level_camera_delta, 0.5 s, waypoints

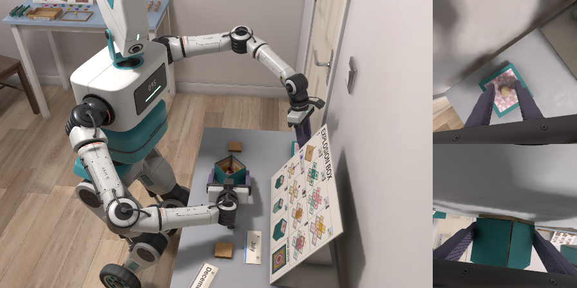R 40 1016 1026, 7 30 95, -100 0 8, 110. L 327 1003 1160, 22 96 -15, -54 0 -84, 41. Base. Camera 1046, -1 65 76, 100 1 0

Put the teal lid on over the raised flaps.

R500500500500500500497 L500483500500500500472 B500500500
